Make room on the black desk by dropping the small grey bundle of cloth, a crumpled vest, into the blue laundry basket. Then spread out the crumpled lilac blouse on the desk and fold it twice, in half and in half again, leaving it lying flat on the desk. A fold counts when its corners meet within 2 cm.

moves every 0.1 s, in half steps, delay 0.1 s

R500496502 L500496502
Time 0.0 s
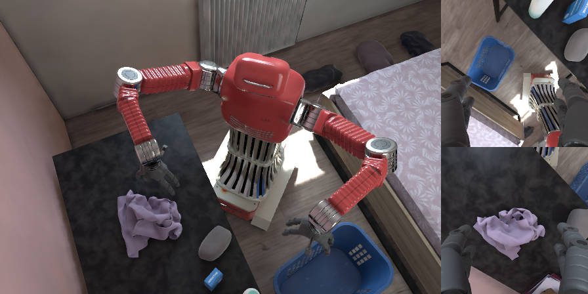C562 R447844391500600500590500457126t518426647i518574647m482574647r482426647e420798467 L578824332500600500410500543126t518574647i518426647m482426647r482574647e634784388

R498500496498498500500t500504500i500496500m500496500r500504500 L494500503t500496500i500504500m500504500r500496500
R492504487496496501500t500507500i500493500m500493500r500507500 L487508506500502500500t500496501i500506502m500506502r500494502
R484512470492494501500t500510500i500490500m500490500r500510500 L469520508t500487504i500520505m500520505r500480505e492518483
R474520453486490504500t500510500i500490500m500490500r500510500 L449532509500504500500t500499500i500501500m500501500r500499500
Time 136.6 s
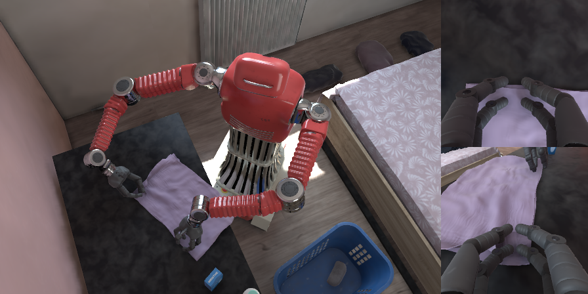C562 R419899401570561463453500412003t519491647i518509646m482510647r482491647e405853500 L471901347471591470428500570019t518518646i518482647m482483647r482519647e568829372

R491498509 L507498493
R491500509 L507498493m500498500r500499500
R491500509 L509498493
R493498509 L509498495r500498500
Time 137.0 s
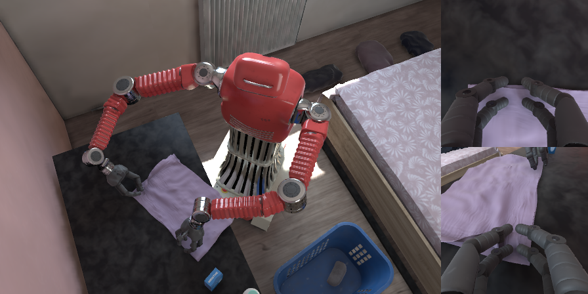C562 R418899402570561463453500412003t519491647i518509646m482510647r482490646e405853501 L473901345471591470428500570019t518518646i518482647m482482647r482521647e570829371

Rm500499500 Lm500498500r500497500
Rr500500501 Lm500499500
Lm500501500r500495499
Lm500501500
Lr500494499
hold
R498494502 Lr500494498
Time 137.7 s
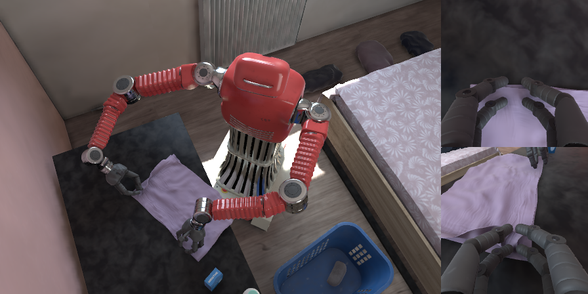C562 R417899403570561463453501412003t519491647i518509646m482510647r482490647e405853501 L473900345471591470428500570019t518518646i518482647m482482647r482520647e570829371

R497488504 Lr500494498
R487486510 L500498500
R479486513r500501499
R483490510 Lr500501500
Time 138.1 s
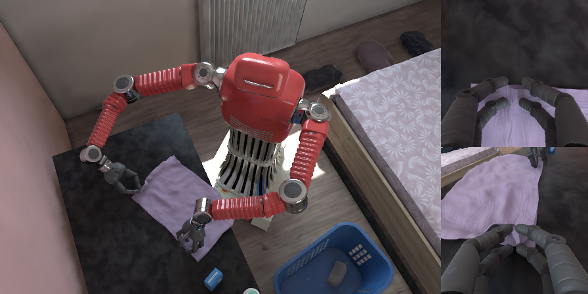C562 R414898405570561463453501412003t519491647i518509646m482510647r482490647e404852502 L473901345471591470428500570019t518518646i518482647m482482646r482515646e570829371

Lr500503501
hold
hold
Lr500502500
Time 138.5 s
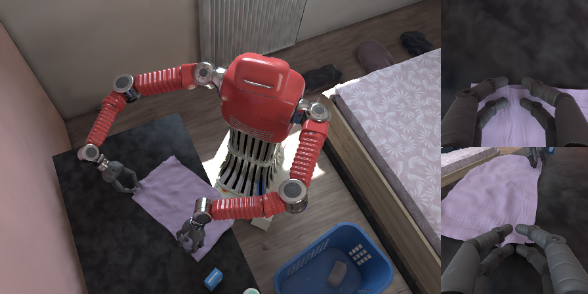C562 R413897405570561463453501412003t519491647i518509646m482510647r482491646e404852502 L473901345471591470428500570019t518518646i518482647m482482646r482518646e570829371

hold
hold
Lr500502501
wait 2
L502494500
L507494495
L515496488
L518496484r500499500
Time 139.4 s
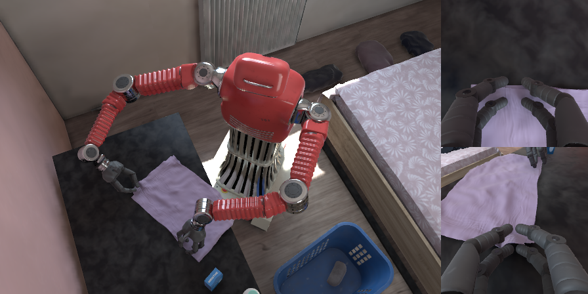C562 R413897405570561463453501412003t519491647i518509646m482510647r482491646e404852502 L474900344471591470428500570019t518518646i518482647m482482647r482519647e571829371

L520496483
L520496483
L518498486
L518498484
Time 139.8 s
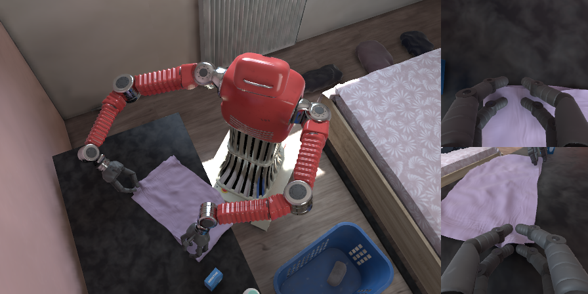C562 R414897405570561463453501412003t519491647i518509646m482510647r482491646e404852502 L479900340471591470428500570019t518518646i518482647m482482647r482518647e575829369

L518498484
L513496490
L508496497
L502496500
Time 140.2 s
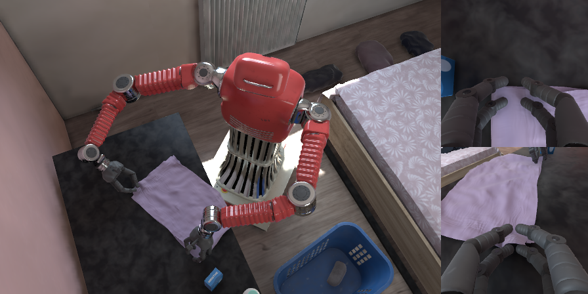C562 R414897405570561463453501412003t519491647i518509646m482510647r482491646e404852502 L481900337471591470428500570019t518518646i518482647m482482647r482518647e578830368

hold
hold
hold
R500496502504506499500t500498500i500502500m500502500r500497500 L499496504
R498494500510514501500t500494500i500506500m500506500r500494500 L495496507
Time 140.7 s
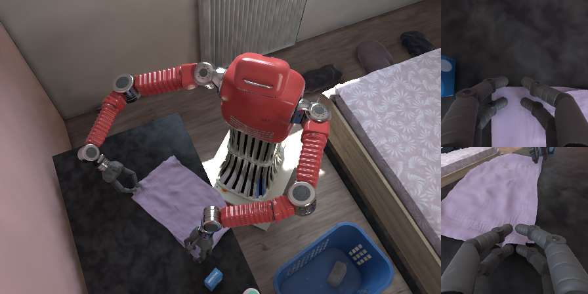C562 R413897405569562463451502413003t519490647i518510646m482510647r482490646e404852503 L481900337471591470428500570019t518518646i518482647m482482647r482518647e578829369

R496494501516522502500t500492500i500508500m500508500r500491500 L493496509
R496492501522526501500 L491498511
R496492501524528501500 L491498511
R496492499522530501500 L491498509
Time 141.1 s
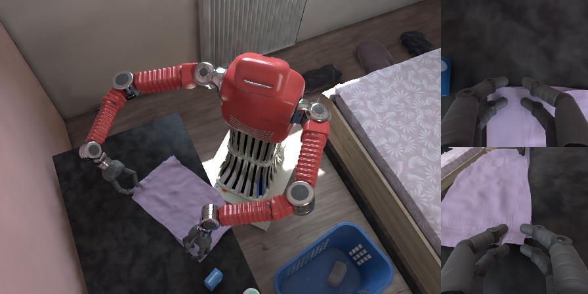C562 R412897405563567461438512422018t519483647i518517646m482517647r482483646e404850505 L479900339471591470428500570019t518518646i518482647m482482647r482518647e576829369

R496494499520528501500 L495500507
R498492498518522502500 L495500507
R502494498512514500500 L493500507
R503496496 L491500511r500501500
